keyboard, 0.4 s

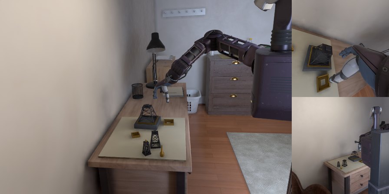R 60 380 1076, -5 100 2, -69 -5 72, 71, tips 13 -3 105, 19 81 105, 5 81 106, -9 34 56, -18 33 50. Base. Camera 529, -2 32 95, 100 5 0

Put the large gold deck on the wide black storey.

> d22 f36 k1 e17 l1
